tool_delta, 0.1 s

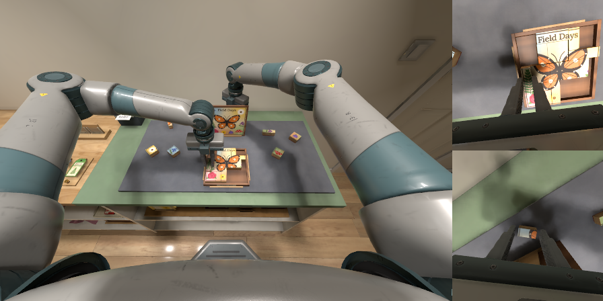R 43 558 637, 0 100 0, 77 0 -64, 56. L -73 548 354, 0 100 0, 100 0 -1, 20. Base. Head 0 52. Camera 608, 0 79 61, 100 0 0

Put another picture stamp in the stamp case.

R499500504500500500500 L500499505500500500480 B500500500
